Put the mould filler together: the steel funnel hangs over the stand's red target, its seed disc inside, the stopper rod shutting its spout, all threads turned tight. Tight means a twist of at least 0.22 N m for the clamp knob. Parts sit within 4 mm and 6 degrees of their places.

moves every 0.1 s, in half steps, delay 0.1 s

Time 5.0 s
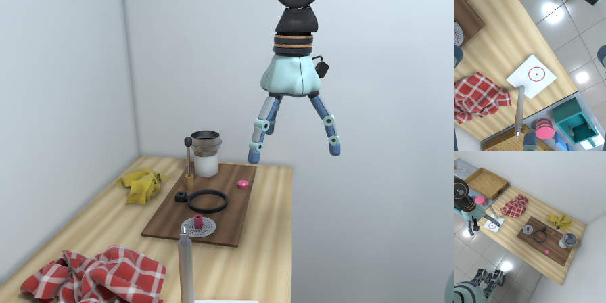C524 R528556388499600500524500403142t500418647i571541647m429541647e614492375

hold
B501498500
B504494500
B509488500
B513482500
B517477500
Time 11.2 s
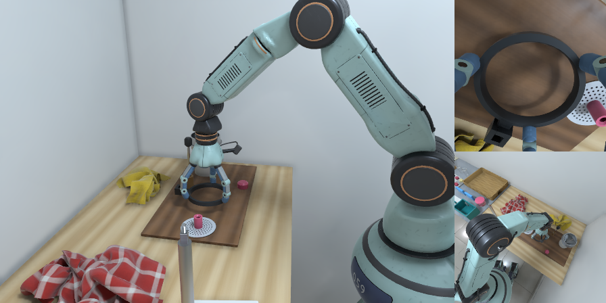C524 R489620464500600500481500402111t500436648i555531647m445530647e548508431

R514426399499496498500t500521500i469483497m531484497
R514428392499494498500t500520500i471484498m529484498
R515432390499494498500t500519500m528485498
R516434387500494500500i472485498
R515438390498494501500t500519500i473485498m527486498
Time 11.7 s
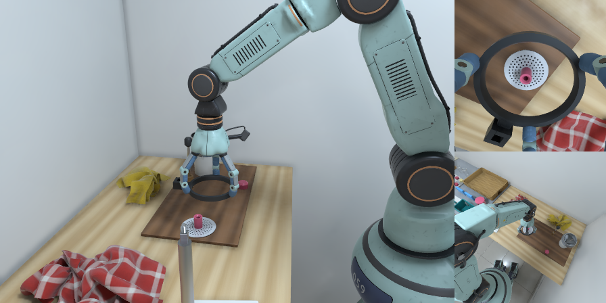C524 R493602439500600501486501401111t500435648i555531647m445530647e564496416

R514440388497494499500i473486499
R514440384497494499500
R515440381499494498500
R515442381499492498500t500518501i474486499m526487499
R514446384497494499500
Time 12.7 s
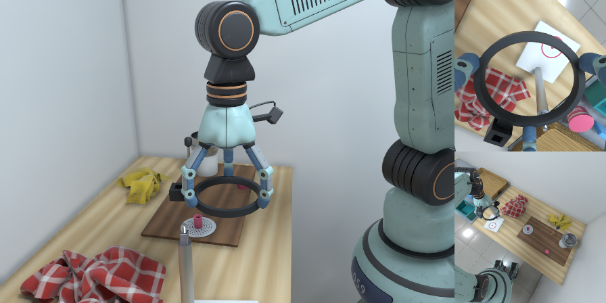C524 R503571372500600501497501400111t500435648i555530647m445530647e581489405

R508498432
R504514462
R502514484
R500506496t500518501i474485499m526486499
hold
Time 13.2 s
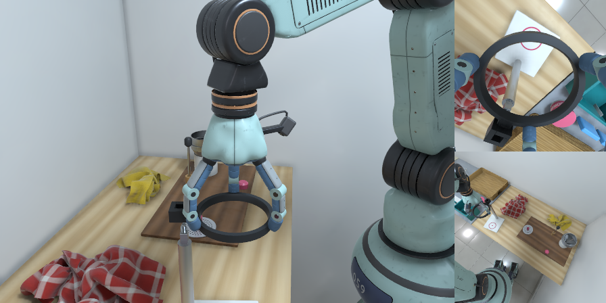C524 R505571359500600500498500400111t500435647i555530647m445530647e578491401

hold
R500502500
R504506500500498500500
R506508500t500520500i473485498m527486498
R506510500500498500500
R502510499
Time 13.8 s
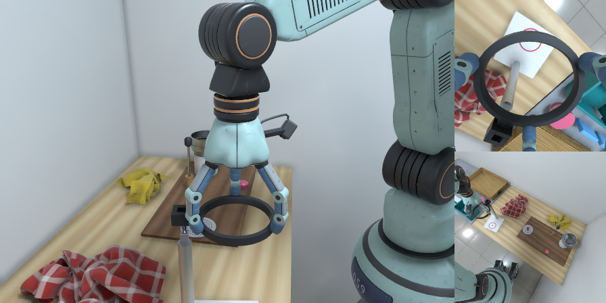C524 R506573359500600500499500400111t500435648i555530647m446530647e579490401

R500510500
R500510500
R502510499
R500512500t500518501i474485499m526486499
R500512500
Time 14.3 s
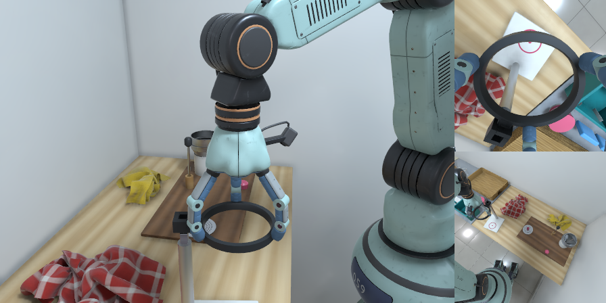C524 R506575359500600500500500400111t500435647i555530647m446530647e578491401

R500510500
R500510500
R500512500t500520500i473485498m526485498
R500512500
R500510500
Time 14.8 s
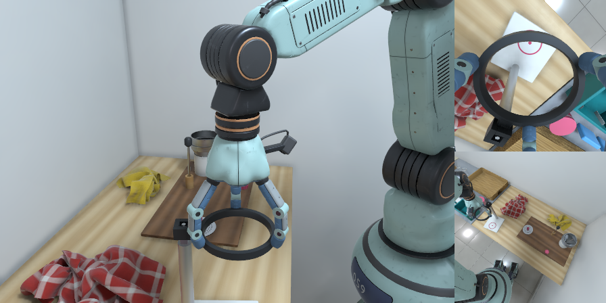C524 R506579359500600500500500400111t500435648i556530647m446530647e577491401

R500510500
R500510500
R500512500
R500512500
R500510500t500519501i474485499m525486499
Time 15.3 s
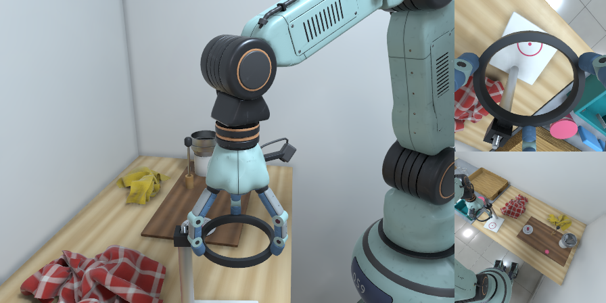C524 R506582359500600500500500400111t500435647i555530647m445530647e577491400

R500506500
hold
Rt500518501m524486499
R500504500
Rt500515501i479488500m520489500
Rt500506501i492496501m508496501
R500502500t500499500i501500500m499500500
Rt500497500i502502500m497501500
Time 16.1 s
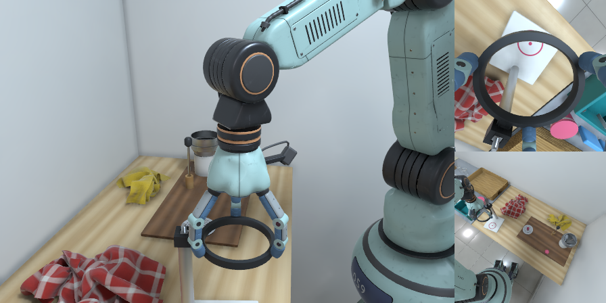C524 R506583359499600500500500400113t500434647i556530647m445530647e577491400

Rt500495500i504502500m496502500
Rt500491499i508506500m491506500
Rt500494499m493506500
Rt500497499i504504499
Rt500501500
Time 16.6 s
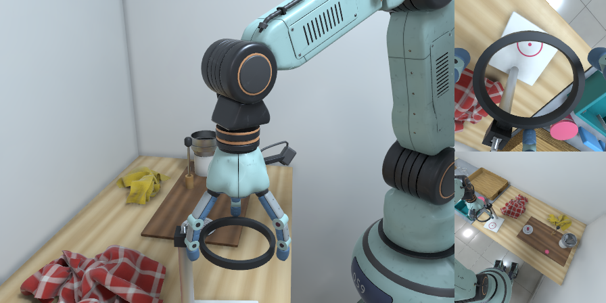C524 R506583359500600500500500400132t500425647i565536647m436536647e576491400

R500490500t500501500
R500474500
R500458506t500513500i490495500m508496499
R500448522500498500500t500512500i489494500m510495499
R502452551500494500500t500510500i489494500m510495500
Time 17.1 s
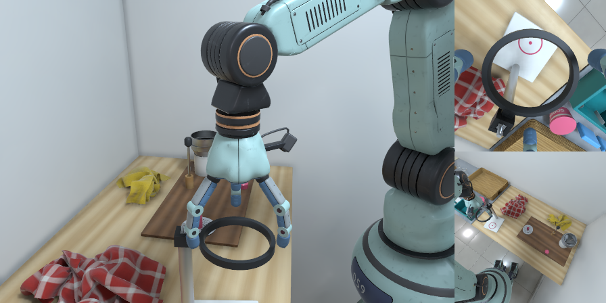C524 R506578360500600500500500400128t500428647i563536646m437536647e578491401

R506470586500492500500t500505500i489494500m510494500
R509490611499492498500t500504500i489494500m511494500
R509506622500492500500t500504500i489494500m510494500
R508516624502490499500t500506500i489494500m510494500
R511522625502490499500t500508500i489494500m510494500
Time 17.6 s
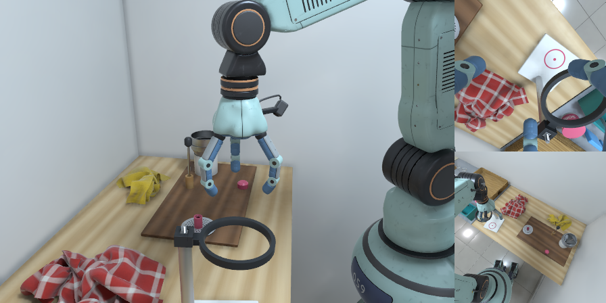C524 R508572387500600499508499400091t500442647i544525646m455526647e588488407

R509528626502490499500t500509500i490494500m510494500
R511532625502488499500t500509500i490494500m510494500
R510534624503488501500t500510500i491495500m510494500
R510536624503488501500t500512500i496498500m504497500
R509538626502488499500t500512500i496498500m504497500
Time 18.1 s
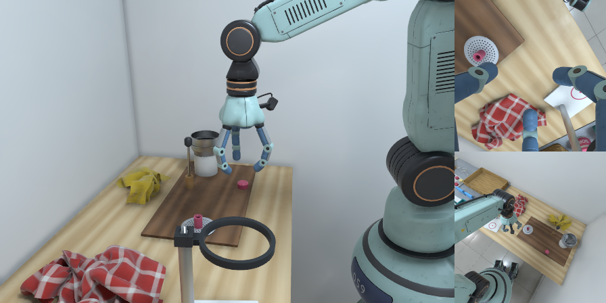C524 R510579417500600499517499402063t500454647i531518646m468518647e591487408

R508540624502488499500i499500500m501500500
R510544624503488501500t500505498i490494497m510495497
R509546622503488501500t500504500i499499500m502499500
R509546622503488501500t500508498i492495497m509495497
R509550620502490499500t500501501i504502502m497501502
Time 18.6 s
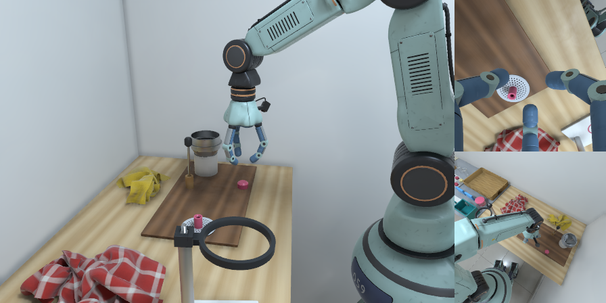C524 R512591454500600499530499405043t500467646i524514645m475514646e580490413

R510554617502490499500t500500501i503502501m497501501
R510556617503490501500
R509558611503492501500
R507562595503492501500
R504558568502494499500
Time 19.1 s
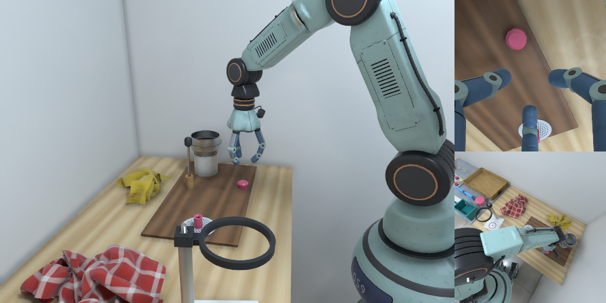C524 R515605485500600499538499408046t500469647i526515646m473515647e566497430

R502550536
R500534511503498501500
R501516502
hold
hold
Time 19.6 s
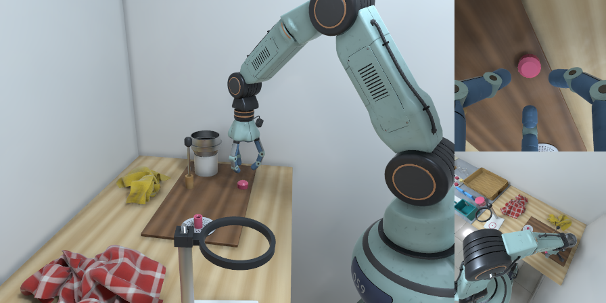C524 R515614492500600500541500409046t500469647i526515646m473515647e561502439

R500520500
R498542501
R498558501
R500564500
R502550499
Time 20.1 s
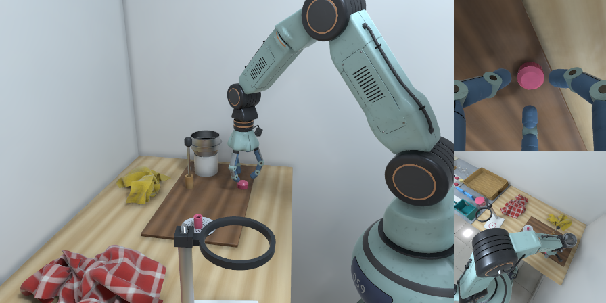C524 R515624493500600500541500409046t500469647i526515646m473515647e558505442

R500528500t500507500i495497500m505498500
R500512500t500513500i490494500m510495500
Rt500513499i490494500m511494500
R500502500t500506500i496498500m505497500
Rt500505497i494497497m506497497
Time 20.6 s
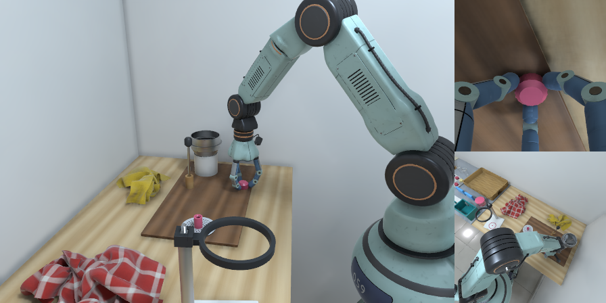C524 R515630493500600500541500409031t500478647i520512647m479512647e555508444

Rt500515493i482489490m518490490
Rt500523487i472483481m528484481
R500496500t500525486i470482479m531482479
R499482498
R498464494500498500500m530483480
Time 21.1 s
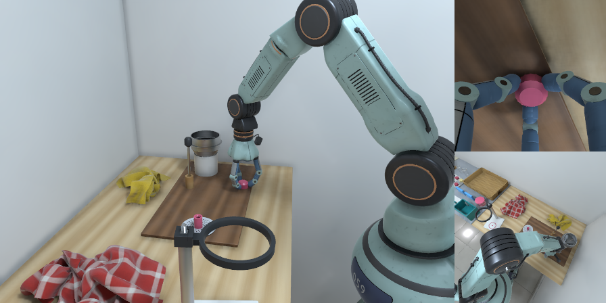C524 R515629493500600500541500409027t500480646i519511646m481511646e555508444

R492448471500490500500
R487438443500484500500
R481432417499478498500
R476432402499474498500
R475436393500472500500
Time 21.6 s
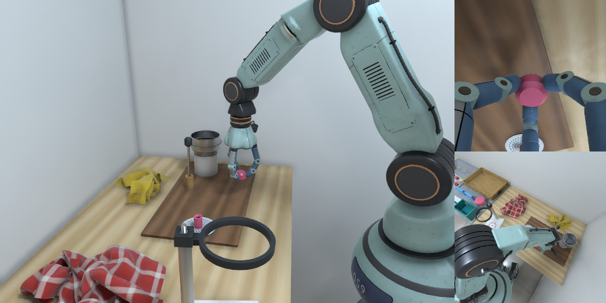C524 R512613478500600500553500415027t500480646i518512646m480511646e561500433

R474438390498470501500
R474442390497468499500
R473442388497466499500
R473444388498466501500
R471444384498464501500
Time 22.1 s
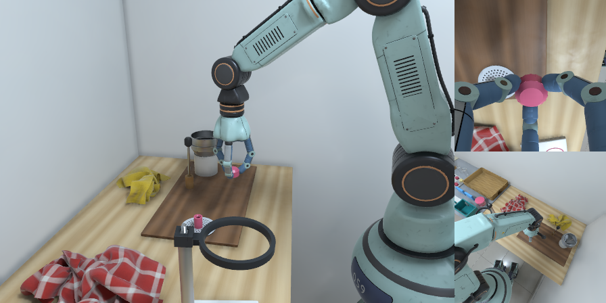C524 R505597448500600501575500434027t500480646i518512646m480511646e572492416

R472448386497464499500
R471448384497464499500
R471448384498464501500
R472450386498464501500
R471454384497464499500
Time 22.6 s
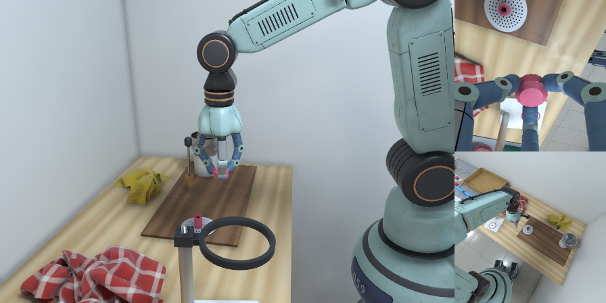C524 R498582416500600501593500463027t500480646i518512646m480511646e579490409

R471454382497464499500
R471456382497466499500
R471458382497468499500
R471460378497470499500
R470466380498472501500i472481480m531484479
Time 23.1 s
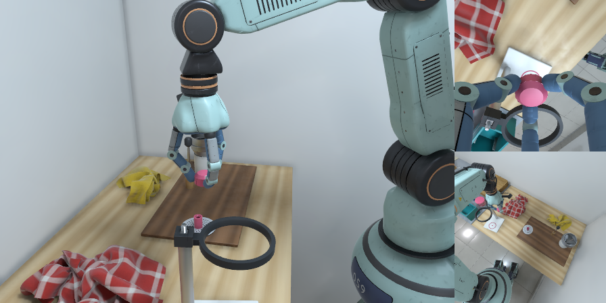C524 R491570384501600501600499494027t500480646i518512646m480511646e574492405

R474476390498476501500
R477486403498480501500
R484504435498488501500
R492518466497494499500
R497516488497496499500
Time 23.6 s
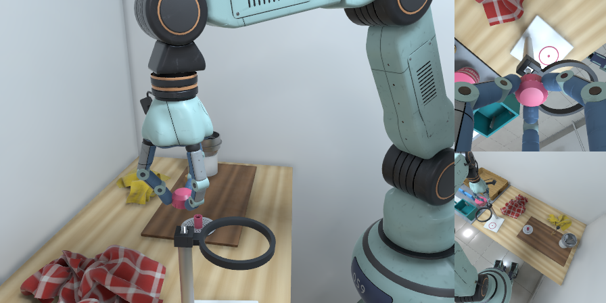C524 R486566360500600501599500512027t500480646i519511646m481512646e564497396

hold
hold
hold
R501502502
R501506502
R498510501
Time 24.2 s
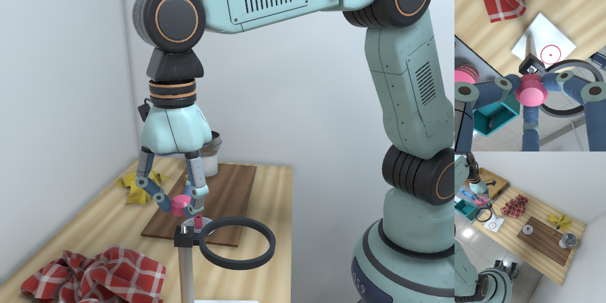C524 R486568359501600500599499513027t500480646i519511646m481512646e563497396

R498512501501500502500
R501512502
R501510502
R500510500
R500512500
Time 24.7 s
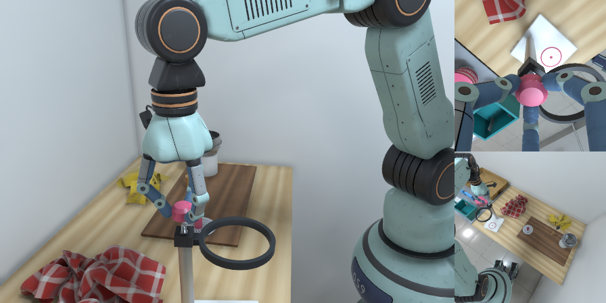C524 R486571360500600500599500513027t500480646i519511646m481512646e563497396

R500512500i470482480m530483480
R500510500
R500510500
R500512500
R500512500
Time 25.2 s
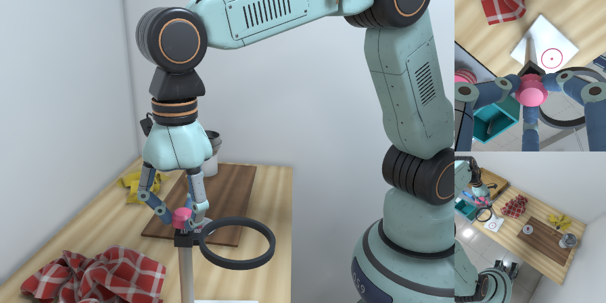C524 R485573360500600500599500513027t500480646i519511646m481512646e563498395

R500512500
R500512500
R500510500
R500500500
hold
